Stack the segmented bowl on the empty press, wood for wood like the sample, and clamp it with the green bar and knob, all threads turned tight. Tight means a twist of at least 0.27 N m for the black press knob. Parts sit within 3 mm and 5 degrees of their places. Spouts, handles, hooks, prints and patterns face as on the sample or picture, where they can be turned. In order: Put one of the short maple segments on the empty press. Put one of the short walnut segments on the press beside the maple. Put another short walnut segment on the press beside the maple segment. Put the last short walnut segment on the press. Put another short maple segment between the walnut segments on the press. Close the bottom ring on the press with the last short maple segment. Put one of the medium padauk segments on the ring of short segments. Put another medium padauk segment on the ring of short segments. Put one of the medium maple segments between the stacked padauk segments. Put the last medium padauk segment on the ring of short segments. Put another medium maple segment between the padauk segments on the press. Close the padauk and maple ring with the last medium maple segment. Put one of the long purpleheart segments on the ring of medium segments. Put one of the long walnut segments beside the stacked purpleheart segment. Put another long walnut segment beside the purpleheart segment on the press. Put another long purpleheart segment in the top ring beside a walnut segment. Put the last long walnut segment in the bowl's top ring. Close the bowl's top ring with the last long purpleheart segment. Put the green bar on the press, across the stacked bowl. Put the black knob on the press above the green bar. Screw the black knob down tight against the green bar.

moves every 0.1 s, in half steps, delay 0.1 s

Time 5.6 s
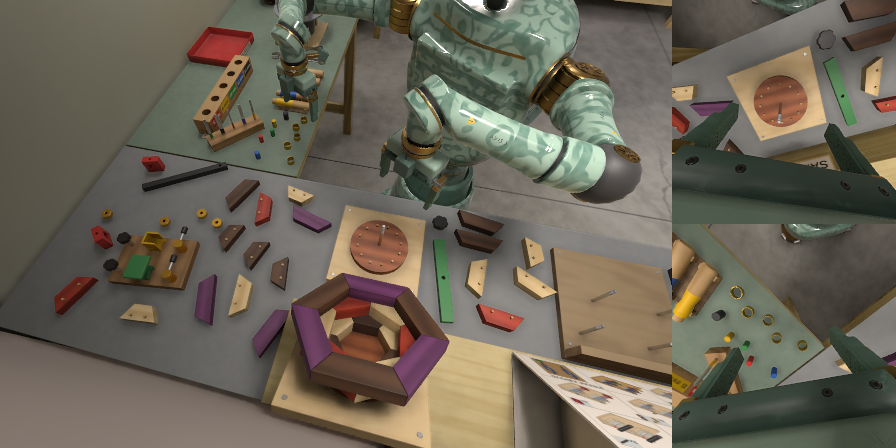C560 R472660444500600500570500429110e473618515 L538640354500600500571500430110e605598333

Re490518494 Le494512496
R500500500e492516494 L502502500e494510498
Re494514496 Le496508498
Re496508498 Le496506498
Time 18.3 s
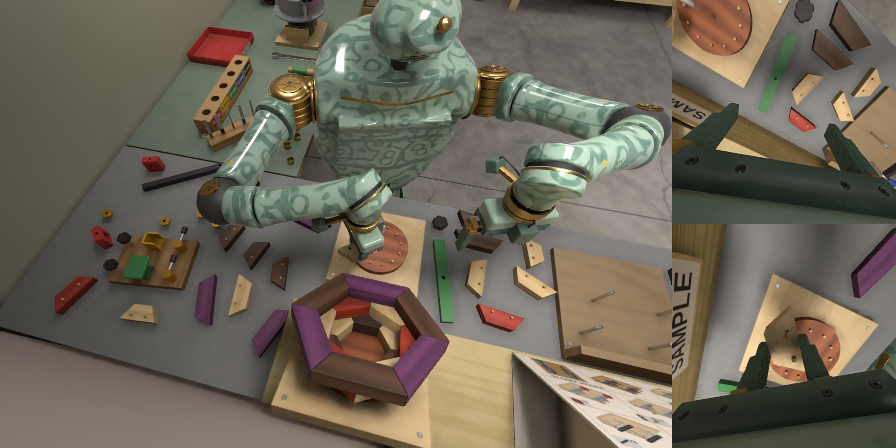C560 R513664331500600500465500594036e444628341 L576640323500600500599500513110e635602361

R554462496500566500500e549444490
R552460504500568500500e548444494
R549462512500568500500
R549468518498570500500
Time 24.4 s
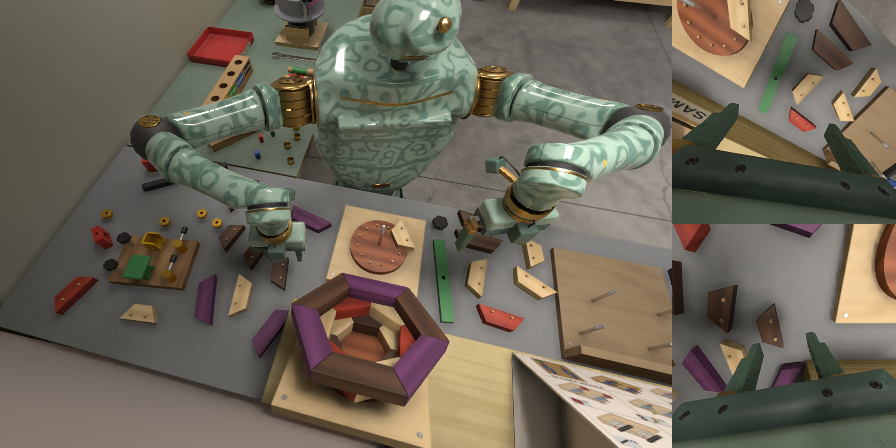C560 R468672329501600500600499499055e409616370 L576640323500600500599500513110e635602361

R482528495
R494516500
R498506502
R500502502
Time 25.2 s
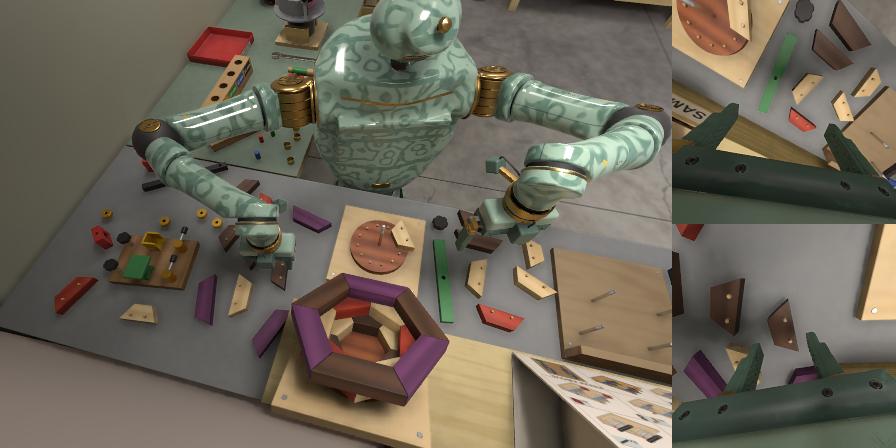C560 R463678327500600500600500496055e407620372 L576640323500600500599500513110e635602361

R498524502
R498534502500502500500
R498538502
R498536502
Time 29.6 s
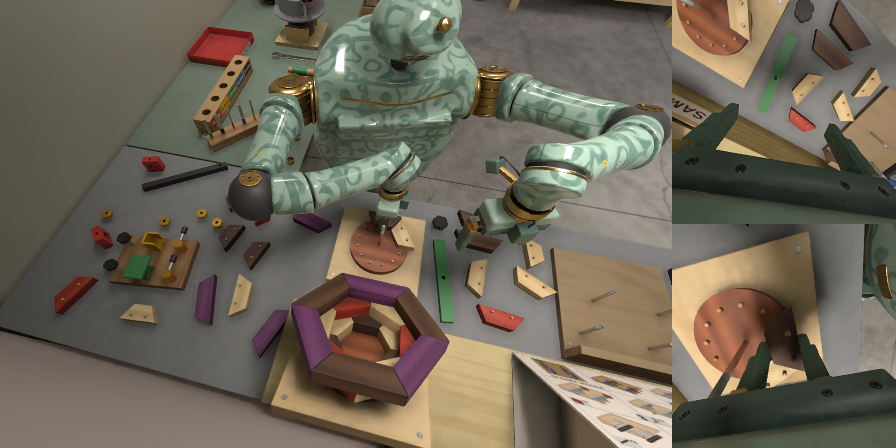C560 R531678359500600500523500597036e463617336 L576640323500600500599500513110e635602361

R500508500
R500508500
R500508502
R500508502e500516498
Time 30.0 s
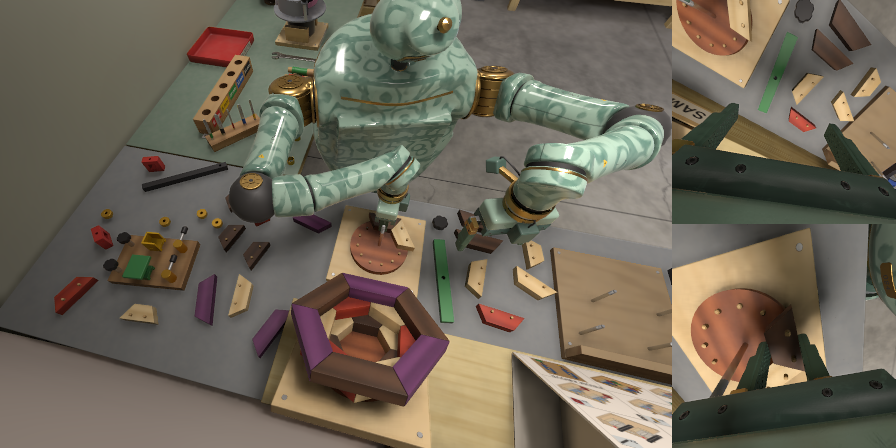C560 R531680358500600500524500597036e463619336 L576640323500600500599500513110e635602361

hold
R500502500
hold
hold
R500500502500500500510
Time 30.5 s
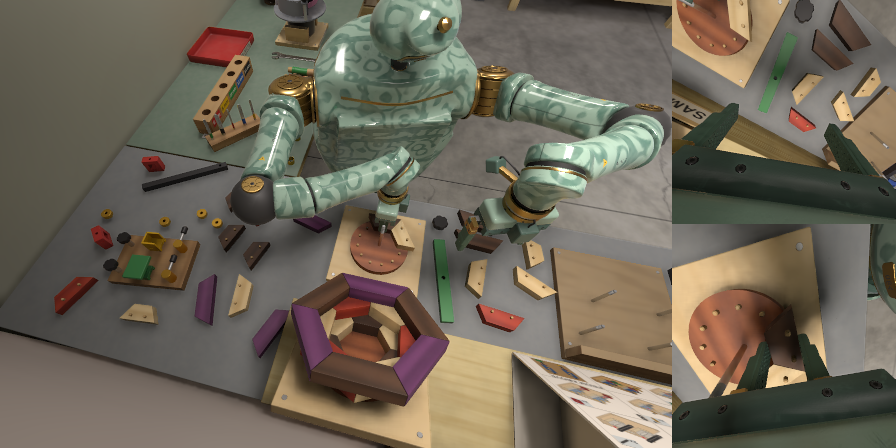C560 R531681359500600500524501597036e463621336 L576640323500600500599500513110e635602361

R500498502500500500509
hold
hold
R500496500
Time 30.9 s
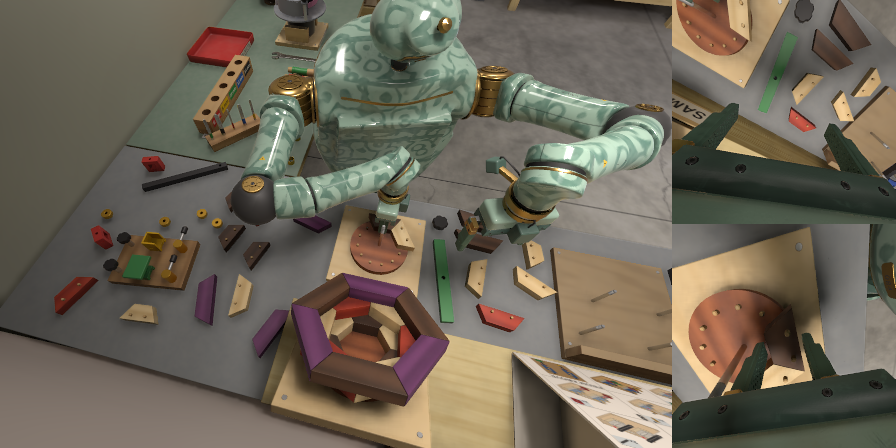C560 R531681359499600500524501597045e463620336 L576640323500600500599500513110e635602361

R500492500
R500480500
R500462502
R498430500
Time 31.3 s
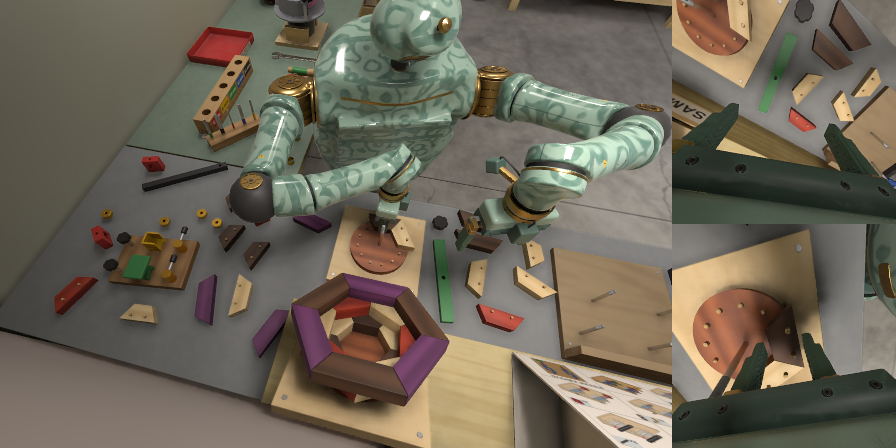C560 R531678359500600500524501597045e463619336 L576640323500600500599500513110e635602361

R492404498500496500510
R468398495500486500500
R436408489500474502500e429462527
R407438482500460502500e403496530
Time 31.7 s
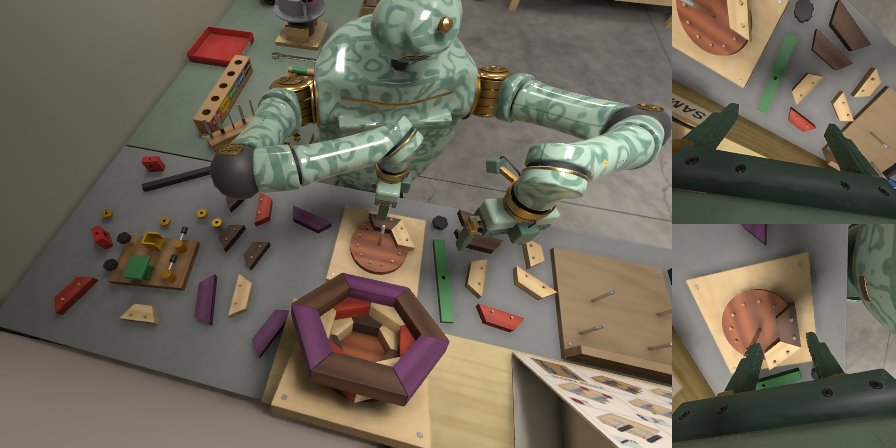C560 R526658358500600499517501599055e458605340 L576640323500600500599500513110e635602361

R387468477500452500500
R377488476500450502500
R375500476500450502500
R375508476500448502500
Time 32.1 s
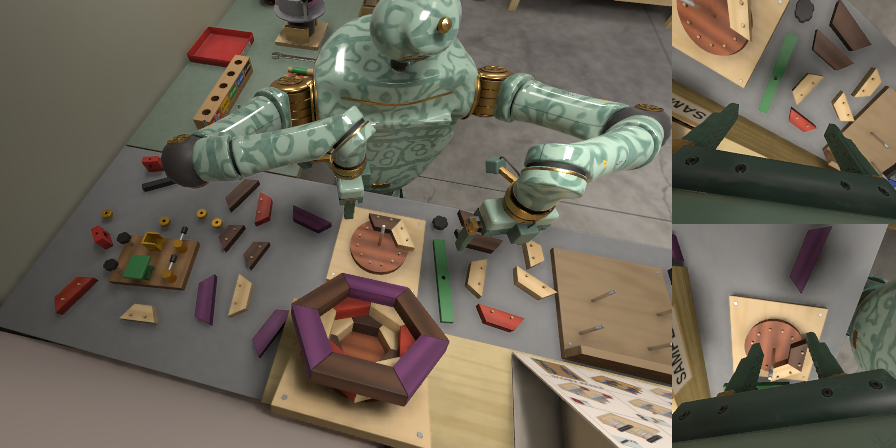C560 R502652353501600499483501598055e434608348 L576640323500600500599500513110e635603361

R375514476500448502500
R375520476500450504500
R375526476500450504500
R377534476500450502500
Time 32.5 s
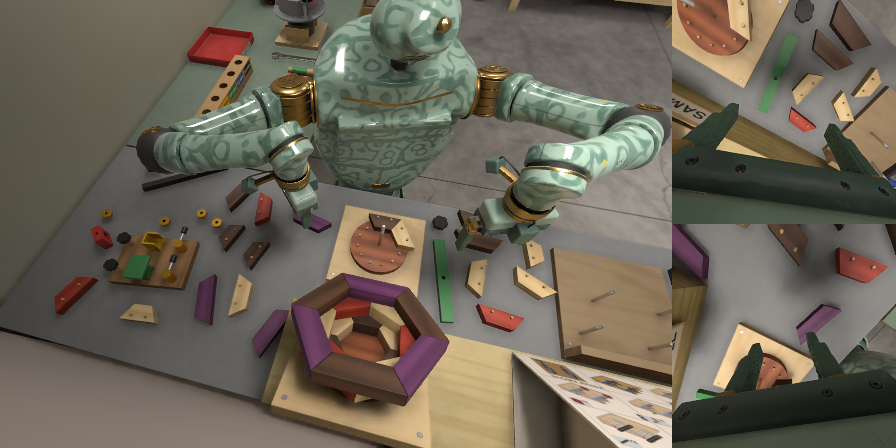C560 R476655348501600500448501585055e412620366 L576640323500600500599500513110e635603361

R383542479500452502500
R395552481500456504500
R411558484500460504500
R436562489500468502500
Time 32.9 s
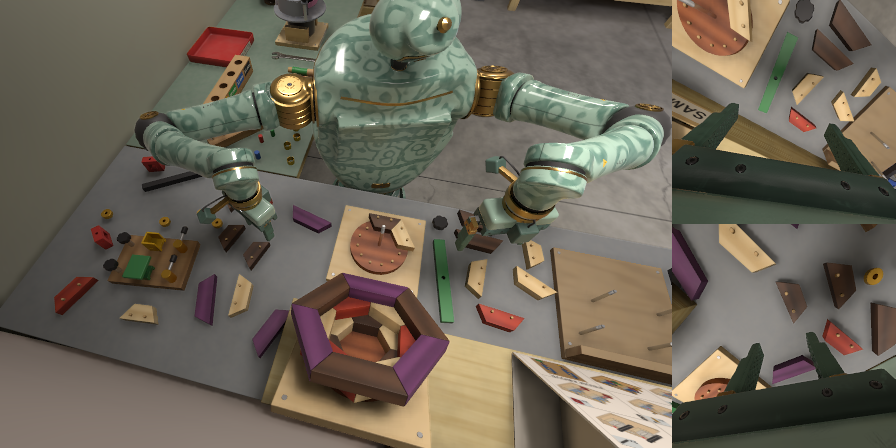C560 R453664343501600500422501563055e400628386 L576640323500600500599500513110e635602361

R460562494500478502500
R480552499500488502500
R492536500500494502500
R496520502
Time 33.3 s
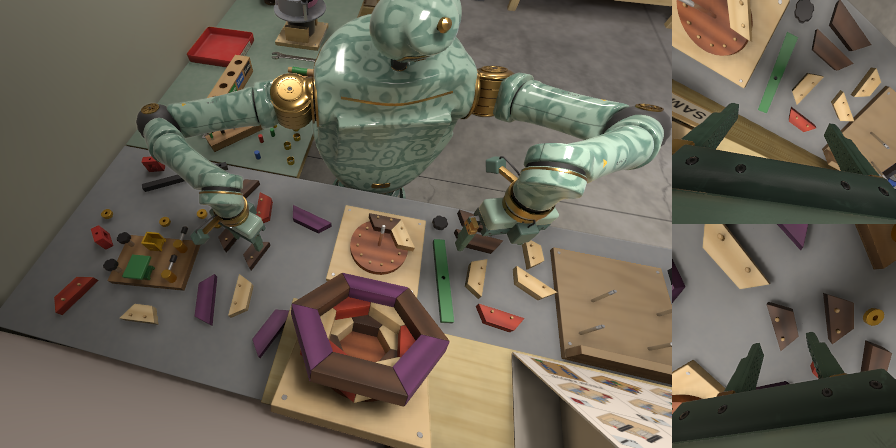C560 R445676342500600501414500551055e397629395 L576640323500600500599500513110e635602361

R498510502
hold
hold
hold
R502510502
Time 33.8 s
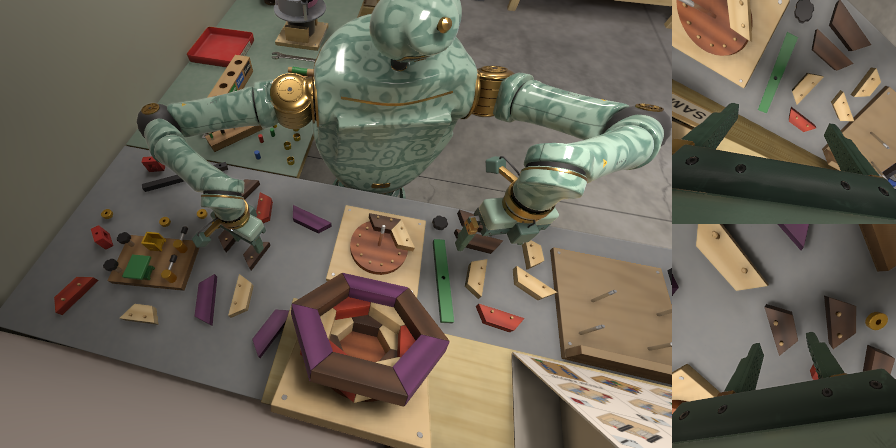C560 R445678342500600500414500550055e397630395 L576640323500600500599500513110e635602361

R502524502
R500536502
R500540502
R500536502
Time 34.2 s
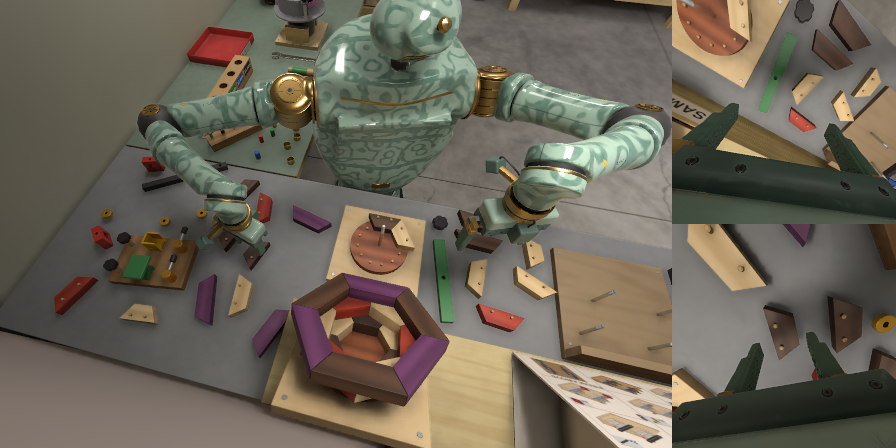C560 R445683342500600501414499550055e397630395 L576640323500600500599500513110e635602361

R500530502
R500522502
R500512500498500500460
R500504500498500500460
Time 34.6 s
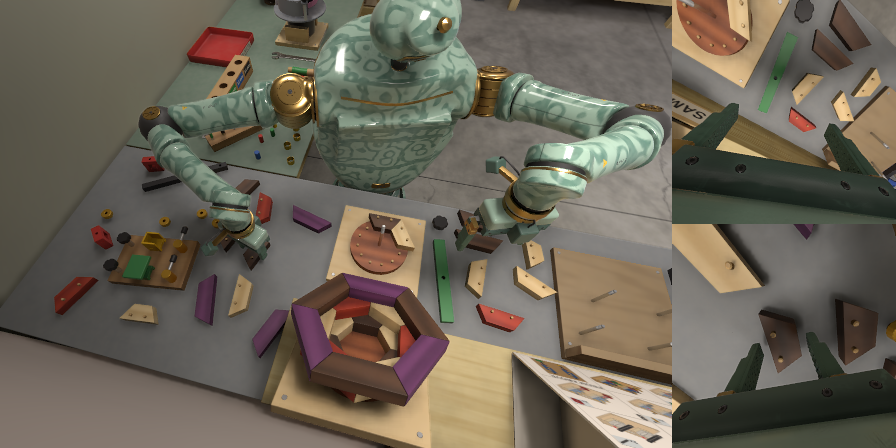C560 R445690342500600501414499550055e397631396 L576640323500600500599500513110e635602361

R500500502500500500460
R500500502500500500490
R500496500500500500490
R500484500500500500490
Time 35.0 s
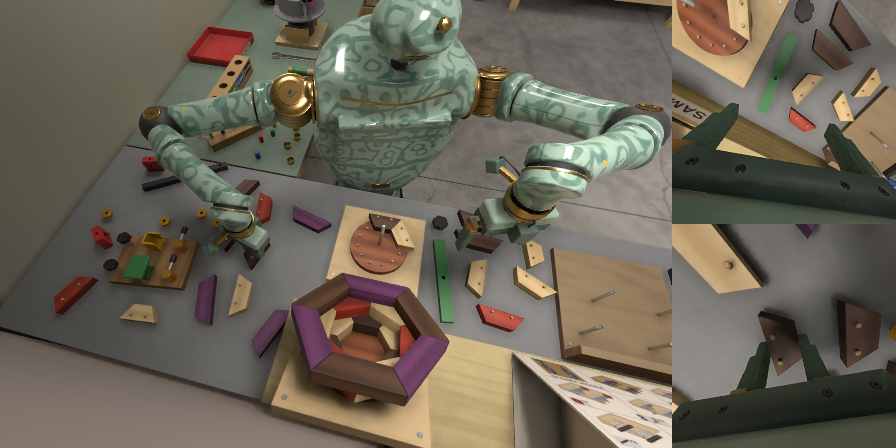C560 R445691342500600500414500550036e397631396 L576640323500600500599500513110e635602361

R502468498
R510440492
R523418483500502500500
R545414472500504500500
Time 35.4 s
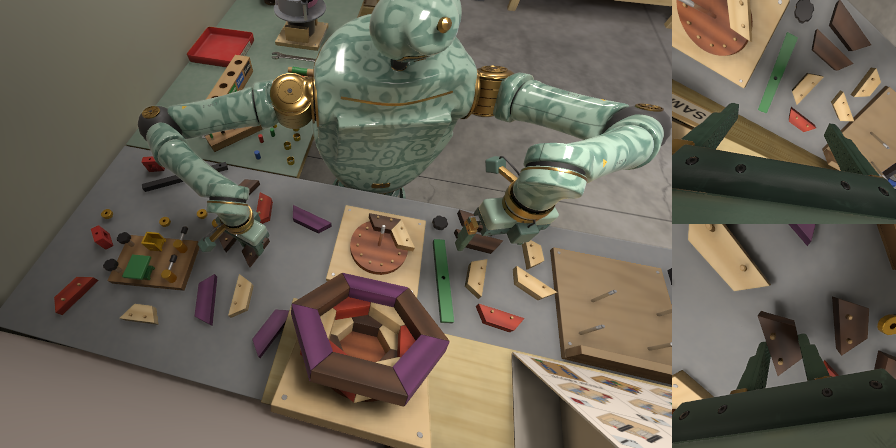C560 R446681341500600500414500551036e397631395 L576640323500600500599500513110e635602361

R570422465500506500500
R592440462500508500500
R608460465500508500500
R615476471500508500500
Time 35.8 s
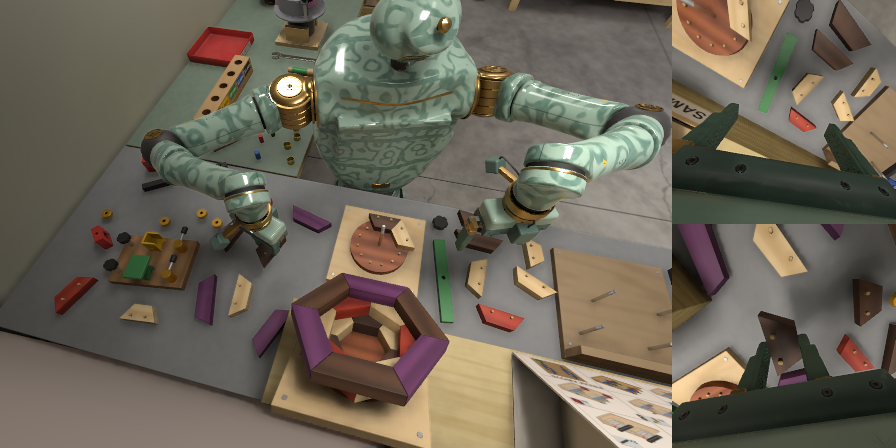C560 R462666333500600500416500555036e404631377 L576640323500600500599500513110e634602361

R617486477500508498500
R619496483500508498500
R621502488500508498500
R620506494498508498500
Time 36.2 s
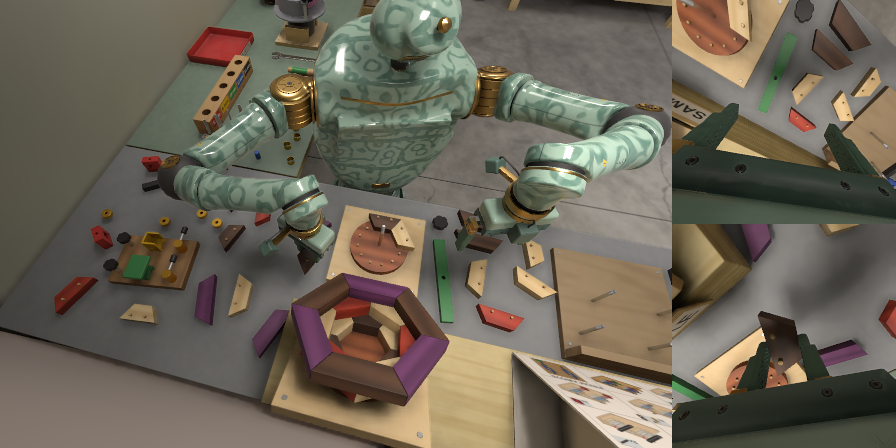C560 R488664329499600501420499559036e421629355 L576640323500600500599500513110e634602361

R620510498498508498500
R620514504500506498500
R618516509500506498500
R609516515498508498500
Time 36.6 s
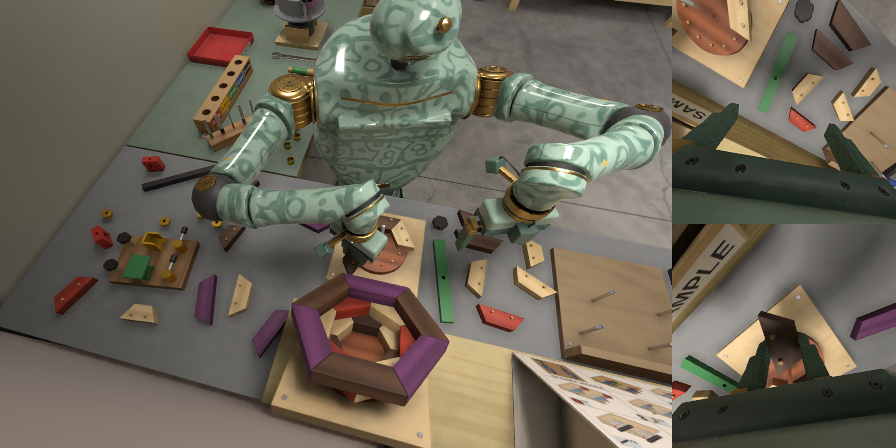C560 R513667328499600501423499564036e442627342 L576640323500600500599500513110e634602361

R599516519498508496500e589512476
R583516520500506496500
R565516521500504498500
R545514520
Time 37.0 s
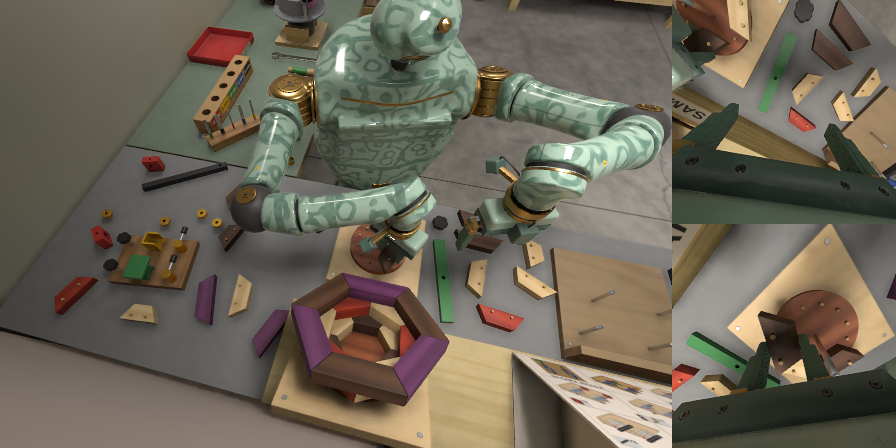C560 R533670331499600500426500568036e461628336 L576640323500600500599500513110e634602361

R527510515500502498500
R512506511
R504504504
hold
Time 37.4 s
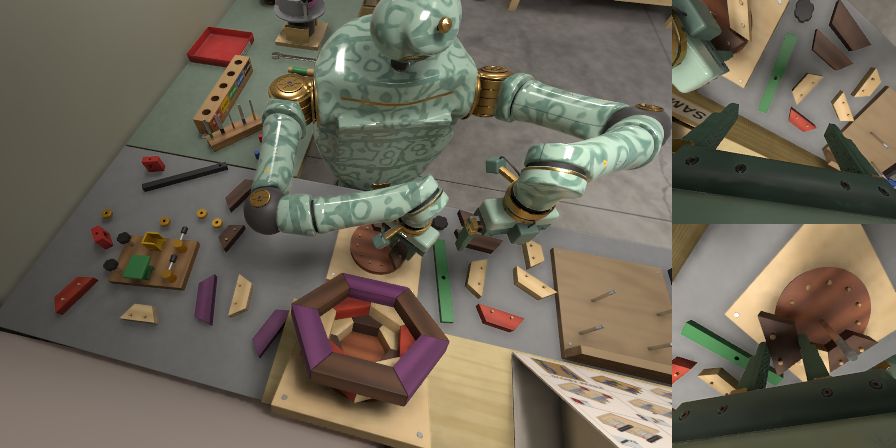C560 R538672334500600500427500569036e467629335 L576640323500600500599500513110e635602361

hold
R500500502
hold
R500500502
R500510502
R500520504500502502500
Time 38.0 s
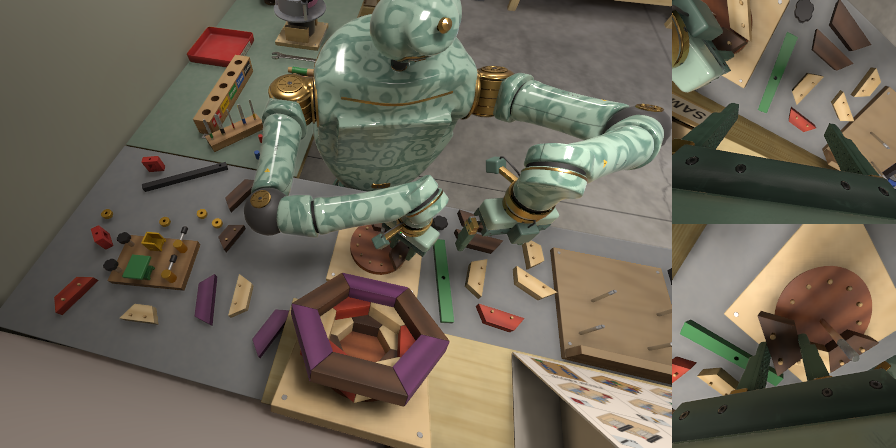C560 R539673334500600500427500568036e467629335 L576640323500600500599500513110e635602361

R498524504
R498520504
R498514504
R498510504
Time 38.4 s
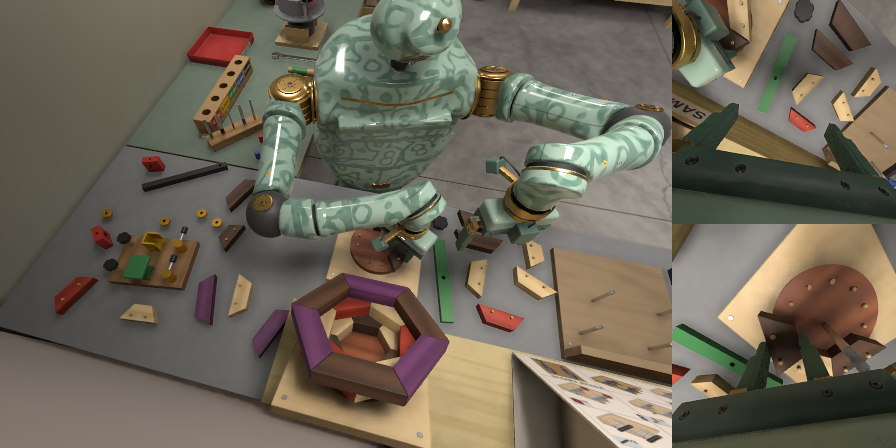C560 R538677335499600500428499569036e467632335 L576640323500600500599500513110e635602361

R498508502
R500508502
R500508500
R500508500
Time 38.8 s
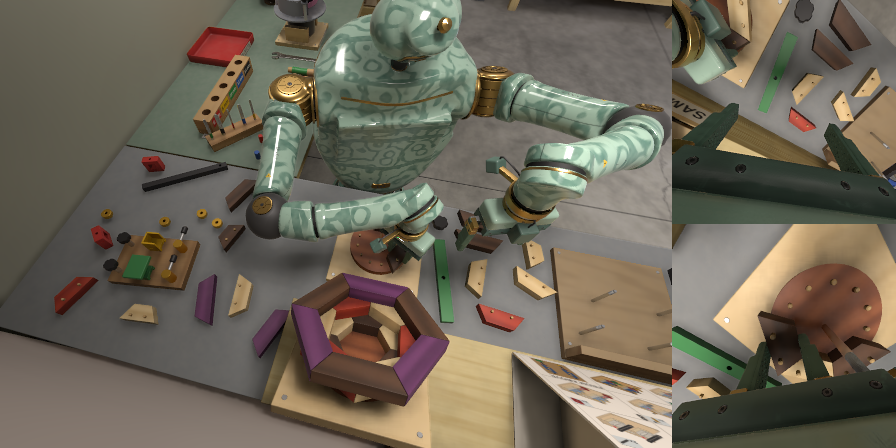C560 R538680335499600500428499569036e467634335 L576640323500600500599500513110e635602361

R500508502
R500506502
hold
hold
